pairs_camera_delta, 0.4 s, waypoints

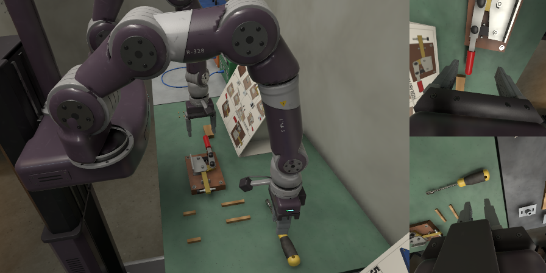R 188 216 742, 7 80 59, 5 59 -80, 29. L -12 -21 1118, 5 81 58, -98 14 -11, 80. Base. Camera 758, -6 -80 -59

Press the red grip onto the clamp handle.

R: position x=+0 y=+0 z=+0 rotation rx=-0.1 ry=+0.0 rz=+0.0 | L: position x=-34 y=-17 z=-38 rotation rx=-0.3 ry=-0.2 rz=+0.3 grip=+14 | base forward=+0 left=+0 turn_left=+0.0
